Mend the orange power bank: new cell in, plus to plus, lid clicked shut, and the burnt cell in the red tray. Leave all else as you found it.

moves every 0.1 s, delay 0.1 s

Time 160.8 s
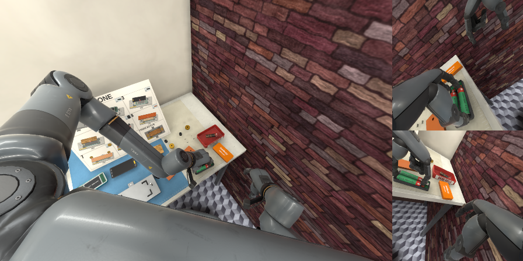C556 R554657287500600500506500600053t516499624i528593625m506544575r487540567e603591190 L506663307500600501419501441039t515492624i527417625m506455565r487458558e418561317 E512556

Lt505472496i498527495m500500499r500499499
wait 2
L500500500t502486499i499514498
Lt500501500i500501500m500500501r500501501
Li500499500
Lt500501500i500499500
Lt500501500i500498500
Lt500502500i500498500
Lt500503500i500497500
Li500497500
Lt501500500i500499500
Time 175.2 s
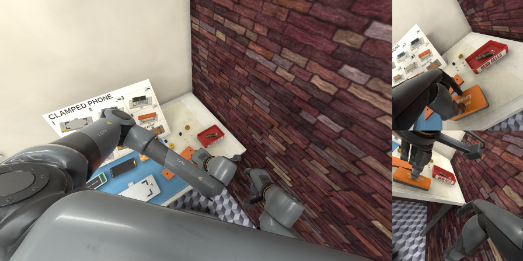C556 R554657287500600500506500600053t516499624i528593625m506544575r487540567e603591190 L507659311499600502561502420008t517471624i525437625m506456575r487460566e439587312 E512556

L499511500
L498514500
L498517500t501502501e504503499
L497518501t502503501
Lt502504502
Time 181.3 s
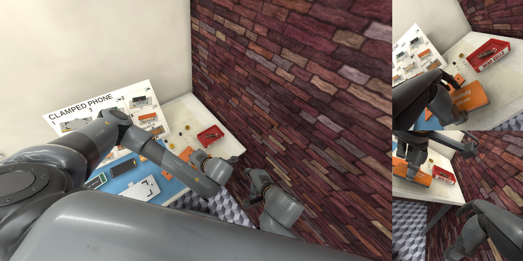C556 R554657287500600500506500600053t516499624i528593625m506544575r487540567e603591190 L505660310499600502559502420030t515486623i526425625m506455564r487458557e437587312 E512556

L497489507
L493480516
L488478528500499500500e484479509
L485482539500498500500e482477509
L483489548500497500500e481478507
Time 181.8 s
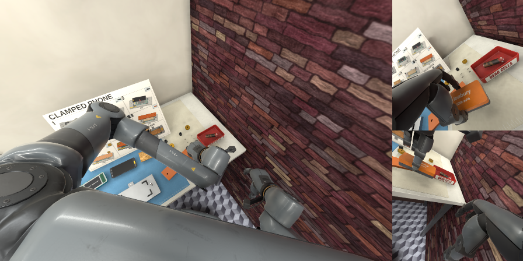C556 R554657287500600500506500600053t516499624i528593625m506544575r487540567e603591190 L501652319499600502560502420030t516486623i526425625m506455564r487458557e433582314 E512556

L482496551500496500500e483482504
L480499552500496500500e486484502
L479500552500497500500e488485502
L479500551500498500500e489487501
L478499550501498499500e491489501
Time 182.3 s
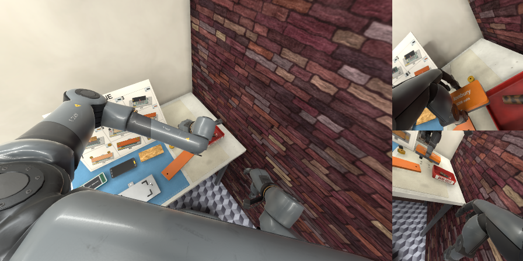C556 R554657287500600500506500600053t516499624i528593625m506544575r487540567e603591190 L491651347499600501565502424030t516486623i526425625m506455564r487458557e424572316 E512556

L477500550501498500500e493490501
L476500550500498500500e496492501
L476500549e498494501
L476502547501498500500e502497502
L478504542e504499502
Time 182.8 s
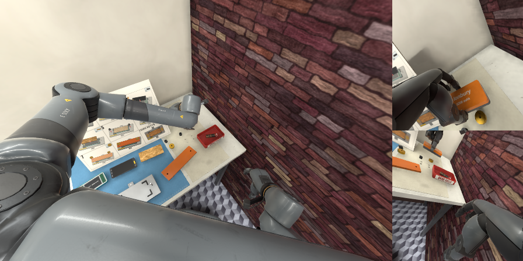C556 R554657287500600500506500600053t516499624i528593625m506544575r487540567e603591189 L478652374499600501567501426030t516486623i526425625m506455564r487458557e422567317 E512556

L480506535e504501501
L480508530e504502501
L481510528
L481511528
L482512525
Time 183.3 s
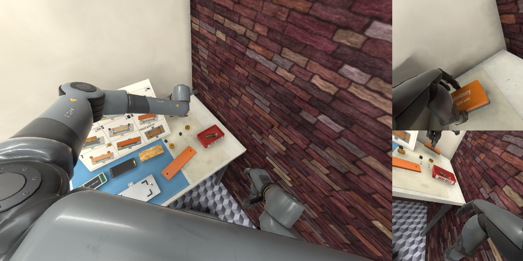C556 R554656287500600500506500600053t516499624i528593625m506544575r487540567e603591190 L468656393498600501568502427030t516486623i526425625m506455564r487458557e424568318 E512556

L486511519
L490511513
L495511506
L498509502
L499505500
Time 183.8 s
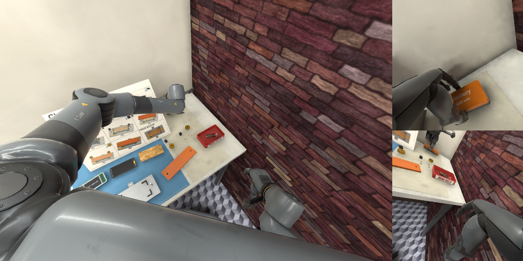C556 R554656287500600500506500600053t516499624i528593625m506544575r487540567e603591189 L462663401498600501568502426030t516486623i526425625m506455564r487458557e429572318 E512556

hold
Lt506476496r500499499
L501499500500499499500
hold
hold
